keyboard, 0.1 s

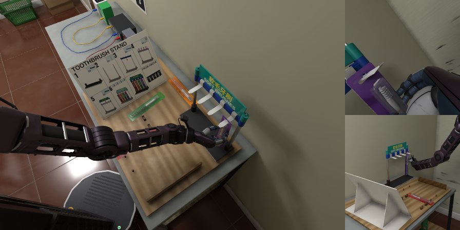R 169 689 335, 84 16 52, 53 -1 -85, 23, tips 12 21 104, 19 60 105, 5 52 105, -8 36 47, -19 35 42. Base. Camera 893, -3 86 51, 100 4 0

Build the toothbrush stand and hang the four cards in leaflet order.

> x15
